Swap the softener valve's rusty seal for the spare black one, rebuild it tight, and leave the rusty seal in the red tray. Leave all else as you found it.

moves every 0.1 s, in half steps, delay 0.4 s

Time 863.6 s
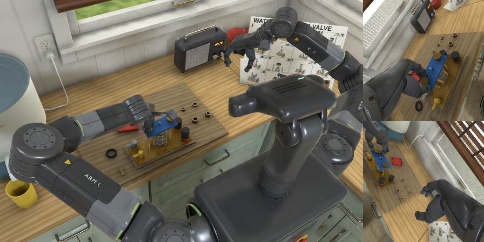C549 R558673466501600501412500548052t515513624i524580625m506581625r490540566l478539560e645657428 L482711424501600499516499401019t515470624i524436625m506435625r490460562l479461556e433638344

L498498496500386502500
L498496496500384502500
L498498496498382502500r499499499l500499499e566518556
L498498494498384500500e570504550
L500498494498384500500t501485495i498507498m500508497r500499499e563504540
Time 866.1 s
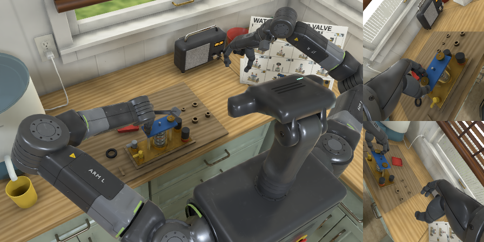C549 R558673466501600501412500548052t515513624i524580625m506581625r490540566l478539560e645657428 L481711424499600499494499400023t516472625i524434626m506434626r490460566l478461560e435630342

L498496498500444500500i498511497r500500497l501500497
L498496498500434502500t502479493m499511496r500500497
L498496498502416502500l500500498
L498496498502402500500r500500497l500500498
L498496498500390500500
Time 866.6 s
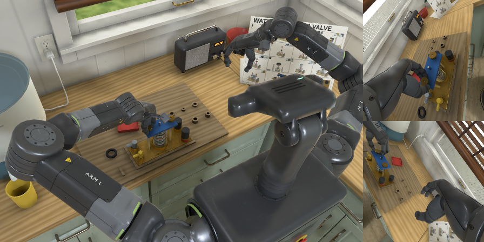C549 R558673466501600501412500548052t515513624i524580625m506581625r490540566l478539560e645657428 L482711424500600499483499401019t515470624i524437625m507435625r490460563l479460557e434631342

L498496498500384500500r500499497l500499498e571490580
L498496498500384502500
L498496498498384502500
L498496496498384502500r499499499l500499499
L498496496500384502500
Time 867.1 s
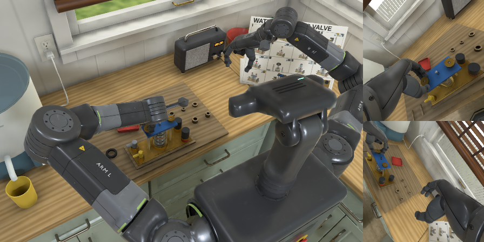C549 R558673466501600501412500548052t515513624i524580625m506581625r490540566l478539560e645657428 L482711424501600500561499421019t516470624i524437626m506435625r491460559l479460554e445630356

L500496496500386502500
L500496496500384500500t501484495i499509497m500508497r500499499
L500498494500386500500t500494499i500503499m500503499r501500500
L500496494500394500500t500501500i500499500m500499500e529536525
L502496496500432500500t500501500r500501500
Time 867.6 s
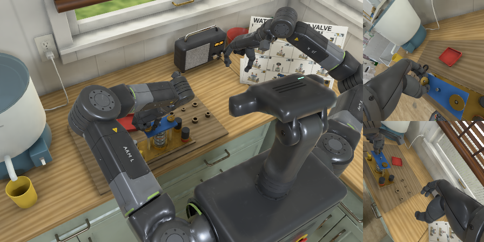C549 R558673466501600501412500548052t515513624i524580625m506581625r490540566l478539560e645657428 L482711424500600500599500514019t515470624i524437626m506435625r490459557l478459552e461636372

Lt500502500i499498500m500498500
L500498496500496500500t500502500i499498500m500498500
Lt500505500i499494500m500495500r500500502l500501501
Li499494499m500496500r500500504l500500503
Li500496500m500498500r500501503l500501503
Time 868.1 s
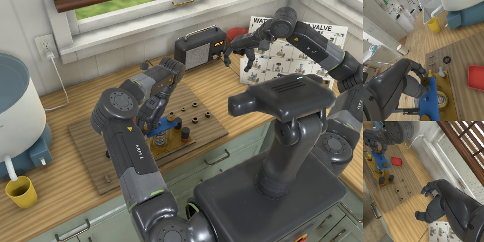C549 R558673466501600501412500548052t515513624i524580625m506581625r490540566l478539560e645657428 L482711424500600500557500582023t515472624i524434626m506433625r491459557l478459552e467643377

Li500499500r500501506
L498500498l501502503
L498500498i500501500l501502503
Lr500500502
Ll500500502
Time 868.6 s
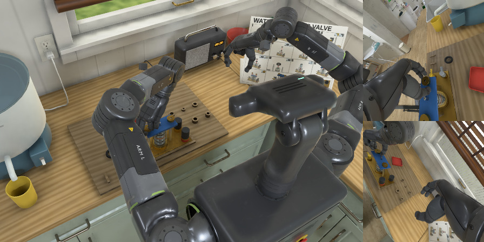C549 R558673466501600501412500548052t515513624i524580625m506581625r490540566l478539560e645657428 L482711424500600499557501582033t515477624i523428626m506429625r490460561l478460555e467643377

Lr500499501
hold
L498498496500526500500l500500501
L498498496500570500500l500500501
L500498496500602498500
L500496496502614498500
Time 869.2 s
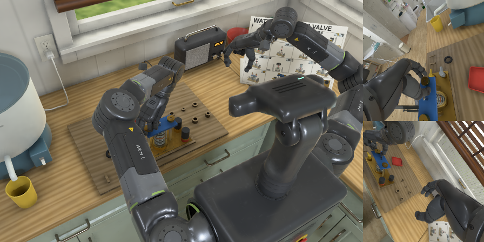C549 R558673466501600501412500548052t515513624i524580625m506581625r490540566l478539560e645657428 L482711424500600499557501582033t515477624i523429626m506429625r490460566l479461558e467643377

L498496496502614500500e461454461
L498498496500616500500
L500498496500616500500
L500498496500614500500
L500498496500614500500
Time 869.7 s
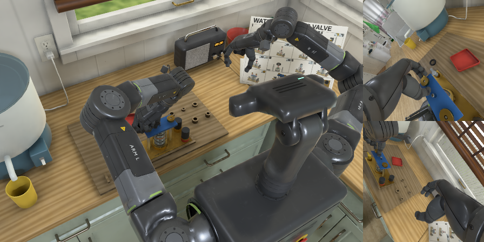C549 R558673466501600501412500548052t515513624i524580625m506581625r490540566l478539560e645657428 L481711424500600500599500513033t515477624i523429626m506429625r490460566l479461559e460635371

L498498496500614498500
L498496496500610498500t500495500i500506500m500505500e435504424
L498498496502606498500
L498498498502598498500i500506500m500505500e462500443
L496498498500582498500t500496500i500505500
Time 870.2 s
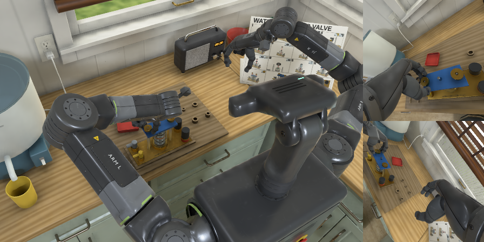C549 R558673466501600501412500548052t515513624i524580625m506581625r490540566l478539560e645657428 L482711424500600499560499420033t515477624i523429626m506429625r490460566l479461559e443631354

L498496500500566498500t500496500i500502500m500500499e491492478
L498498498500558498500t500497499i500504499m500502499
L498498498502534498500t500489497i499507498m500506498r500500498l500500498e486522488
L498498498502490500500t501482494i499510497m500511497r500500497l501500497e486532496
L498498498500454500500t501483495m500509497e488534502
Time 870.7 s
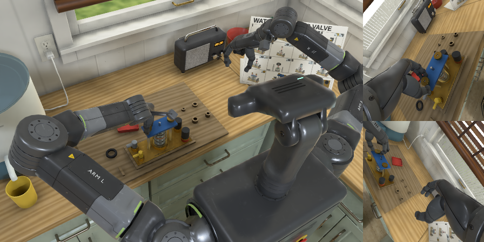C549 R558673466501600501412500548052t515513624i524580625m506581625r490540566l478539560e645657428 L482711424499600499483499401023t515472625i524435626m506434626r490460566l479461559e435630342

L498498498500440500500t501486496i499507498m500507498r500500497l501499497e496528512
L498498498500426500500m500507497r499500497
L498498498500410500500l500500498
L500498500500398500500t502485495i498508497m499508497r500500497l500500498
L500498498500390502500t502483495i498509497m499509497l500500498
